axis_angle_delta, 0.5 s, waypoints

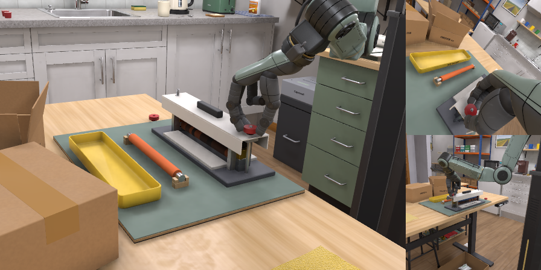R 451 282 128, 0 0 -100, 67 -75 0, 21, tips 19 36 148, 30 77 149, 8 76 149, -13 49 76. Base. Camera 714 1079 421, -19 -91 -36, -98 18 5

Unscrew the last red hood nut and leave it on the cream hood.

position: 0.1 0.0 0.0; rotation: 0.00 0.00 1.00 38.5; gripper: 0.6; thumb: 0.2 1.7 -0.5; index: -0.1 -0.7 -0.2; middle: -0.1 -0.7 -0.2; ring: 0.0 0.1 -0.6
base: 0.0 0.0 0.0
